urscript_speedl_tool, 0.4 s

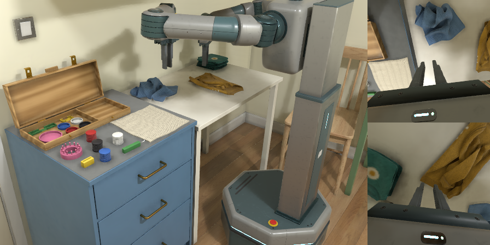R 138 701 2146, 0 100 0, -30 0 -95, 32. L -75 576 1714, 0 100 0, 63 1 78, 26. Base. Camera 1548, 0 46 89, 100 -1 0

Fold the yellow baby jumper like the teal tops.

speedl(in_tool([0.004, -0.039, 0.030, 0.00, 0.00, 0.60]), a=5) # right
rq_move(192) # right
speedl(in_tool([0.000, 0.000, 0.000, 0.00, 0.00, 0.00]), a=5) # left
rq_move(204) # left
set_base([0.000, 0.000, 0.000])
